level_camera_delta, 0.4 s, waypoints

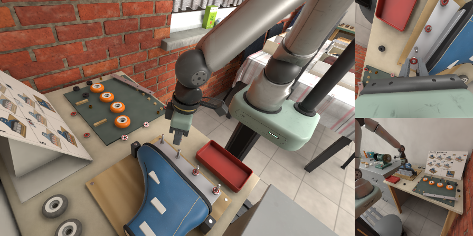R 57 393 331, 0 100 0, -18 0 -98, 21. Base. Camera 526, 10 69 72, 99 -14 0

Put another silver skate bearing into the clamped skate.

R510524488499501499480 B500500500
